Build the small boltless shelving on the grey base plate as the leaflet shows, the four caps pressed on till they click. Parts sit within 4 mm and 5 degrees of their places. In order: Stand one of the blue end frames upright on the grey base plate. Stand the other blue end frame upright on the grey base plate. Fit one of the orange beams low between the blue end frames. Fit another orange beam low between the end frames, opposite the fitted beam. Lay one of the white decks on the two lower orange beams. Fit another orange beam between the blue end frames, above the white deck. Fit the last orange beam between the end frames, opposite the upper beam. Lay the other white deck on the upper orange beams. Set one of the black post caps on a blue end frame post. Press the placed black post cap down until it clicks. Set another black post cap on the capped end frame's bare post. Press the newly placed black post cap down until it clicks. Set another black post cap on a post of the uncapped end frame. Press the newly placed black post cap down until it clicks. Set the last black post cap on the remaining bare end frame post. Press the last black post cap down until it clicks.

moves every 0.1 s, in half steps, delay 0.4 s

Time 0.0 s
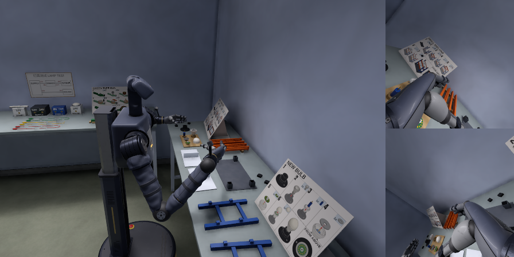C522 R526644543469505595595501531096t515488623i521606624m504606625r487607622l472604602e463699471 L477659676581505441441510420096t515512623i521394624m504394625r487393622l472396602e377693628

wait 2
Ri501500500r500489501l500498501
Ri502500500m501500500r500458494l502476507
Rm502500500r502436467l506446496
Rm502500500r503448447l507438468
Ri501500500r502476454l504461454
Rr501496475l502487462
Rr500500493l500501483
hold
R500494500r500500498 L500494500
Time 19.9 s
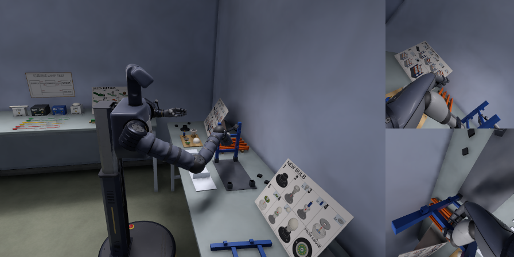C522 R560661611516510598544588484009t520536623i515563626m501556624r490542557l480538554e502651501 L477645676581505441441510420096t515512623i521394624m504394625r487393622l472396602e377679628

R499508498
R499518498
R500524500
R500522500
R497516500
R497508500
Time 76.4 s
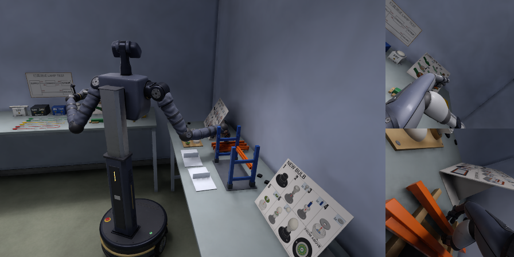C522 R572704675550586510481500598032t515524624i524570625m506570625r490540566l479539560e488659607 L296620729585505552552510415096t515512623i521394624m504394625r487393622l472396602e302654619

Rt500505500i500495500m500495500
hold
Rt500505500m500495500
Rt500505500i500495500m500495500
Rt500504500i500495500m500495500
Rt500499500i500495500m500495500
Rt500502499i500499499m500499499
Rt500509498i499498499m500498499r500500499l500500499
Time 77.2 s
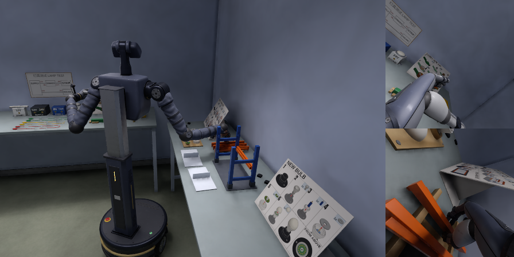C522 R572704675550586510481500598021t515529625i524565625m506565625r490540566l479539560e488659607 L296620729585505552552510415096t515512623i521394624m504394625r487393622l472396602e302654619

Rt501515496i499497499m500497498r500500497l501500497
Rt501515496i499495499m500495498
R500488500i499493498m500493497r500500497 L500490500
R501470502r500500497l501500497 L500474500
R496448498e501498492 L500458500
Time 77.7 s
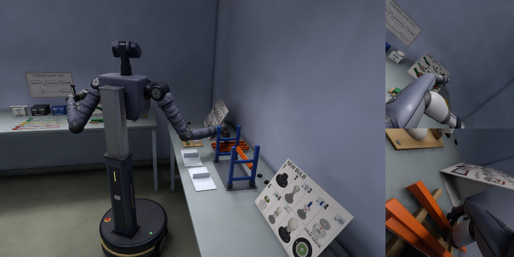C522 R572705675550586510481500598017t515531624i524563625m506563625r490540564l479539558e488659607 L296620729585505552552510415096t515512623i521394624m504394625r487393622l472396602e302654619

R485432489r500500497e497500482 L499446498
R473420480r500500497l500500498e494500470 L499444498
R465414471501500502500e491498463 L499452498
R460412467e488498459 L499464498
R454414464r500501498l500501498e488496459 L498476501
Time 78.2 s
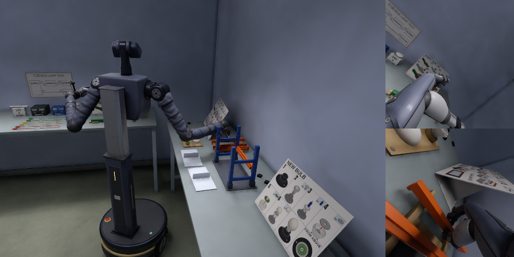C522 R570695674550586510481500598017t515531624i524563625m506563625r490540560l479539555e488659605 L296611729585506552552510415096t515512623i521394624m504394625r487393622l472396602e297651619

R453414462e491496463 L500488500
R453414465501500502500 L500496500
R456414465500502500500r499501499l500501499
R457412464499504498500
R457412467497506500500
